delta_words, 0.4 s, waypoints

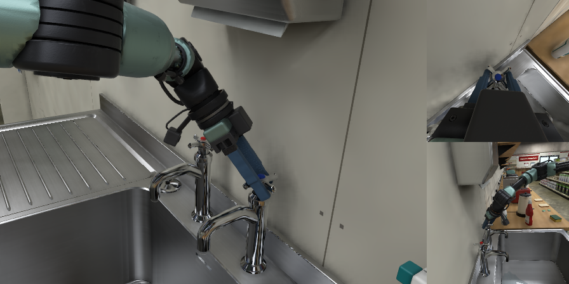R 94 331 572, 59 80 -12, -21 0 -98, 37. Camera 1400, 1 41 91, 100 -3 0

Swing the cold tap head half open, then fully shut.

R away 1 close 9
